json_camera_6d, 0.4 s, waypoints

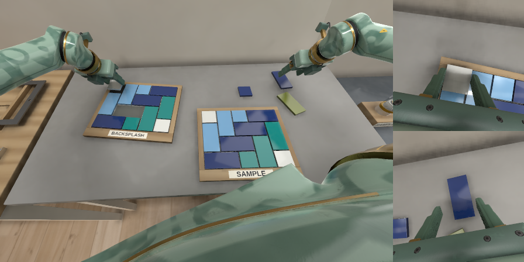R 367 -227 590, -8 7 99, 99 -11 8, 66. L -317 -192 583, 3 8 100, 100 8 -4, 49. Base. Head -23 59. Camera 452, 0 -51 -86
{"right": {"position": [0.367, -0.227, 0.590], "rotation": [-0.114, -0.992, 0.057, 0.991, -0.109, 0.084], "gripper": 0.066}, "left": {"position": [-0.317, -0.192, 0.583], "rotation": [0.078, -0.994, 0.073, 0.996, 0.075, -0.040], "gripper": 0.049}, "base": [0.000, 0.000, 0.000], "head": [-0.397, 1.035]}

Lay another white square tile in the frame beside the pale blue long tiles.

{"right": {"position": [0.371, -0.228, 0.592], "rotation": [-0.113, -0.992, 0.054, 0.991, -0.109, 0.076], "gripper": 0.066}, "left": {"position": [-0.318, -0.192, 0.583], "rotation": [0.067, -0.995, 0.077, 0.997, 0.065, -0.033], "gripper": 0.045}, "base": [0.000, -0.001, 0.001], "head": [-0.397, 1.035]}
